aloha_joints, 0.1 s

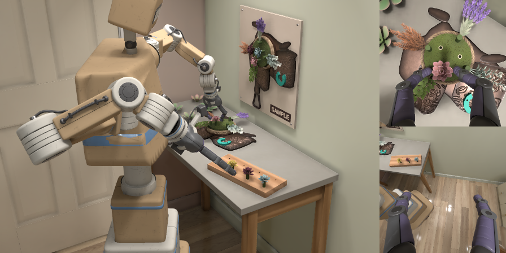R joints 79 120 -45 139 -60 36 -173, 263 -391 411, 53 42 -74, 61 -79 -1, 126, tips 0 -74 146, 0 74 147. L joints 87 82 -123 92 -47 -22 -106, 290 634 74, 15 33 -93, 91 -42 0, 44, tips 0 30 146, 0 -31 146. Torso joints 552. Base. Camera 256 -1435 983, -4 91 -42, 100 3 -3
[1.516, 1.425, -2.154, 1.613, -0.824, -0.391, -1.846, 0.35, 0.000, 0.030, 0.146, 0.000, -0.031, 0.146, 1.386, 2.088, -0.791, 2.421, -1.044, 0.628, -3.012, 1.00, 0.000, -0.074, 0.146, 0.000, 0.074, 0.147, 0.552, 0.000, 0.000, 0.000]

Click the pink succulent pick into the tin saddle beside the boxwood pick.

[1.519, 1.428, -2.152, 1.617, -0.830, -0.392, -1.847, 0.24, 0.000, 0.027, 0.145, 0.000, -0.027, 0.146, 1.387, 2.090, -0.791, 2.422, -1.043, 0.629, -3.013, 1.00, 0.000, -0.074, 0.146, 0.000, 0.074, 0.147, 0.552, 0.000, 0.000, 0.000]
